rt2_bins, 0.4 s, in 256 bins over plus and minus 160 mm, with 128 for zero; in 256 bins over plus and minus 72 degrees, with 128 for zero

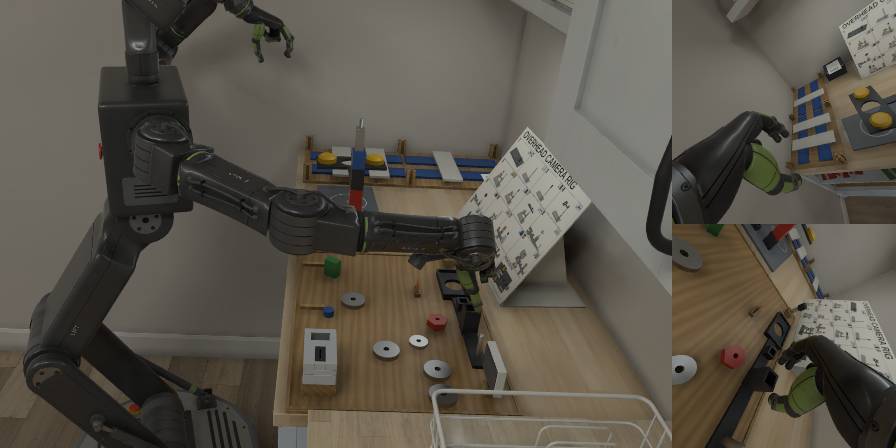R 601 -446 970, 32 -8 -94, 26 96 1, 46, tips 15 16 124, 24 77 126, 7 77 125, -10 40 66, -22 39 59. L 373 377 1247, 17 2 -99, -98 -8 -17, 60, tips 15 -10 124, 24 -84 126, 6 -85 126, -10 -40 66, -21 -39 59. Base. Camera 5 -1378 1667, 28 84 -46, 96 -28 5

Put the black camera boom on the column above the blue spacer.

0 127 129 120 127 128 128 133 128 128 128 128 128 128 128 128 128 128 128 128 128 128 128 128 128 128 128 128 128 97 128 128 128 128 128 128 128 128 128 128 128 128 128 128 128 128 128 128
